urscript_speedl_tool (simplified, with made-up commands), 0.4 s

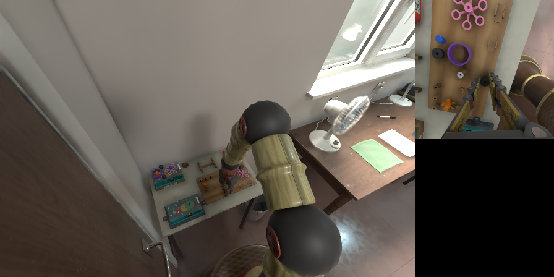R 105 944 466, 1 100 -1, 62 -1 -79, 22. Camera 978, 0 74 67, 100 0 0

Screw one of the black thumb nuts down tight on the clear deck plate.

speedl(in_tool([-0.017, -0.002, -0.063, -0.01, 0.00, -0.04]), a=5)
rq_move(230)
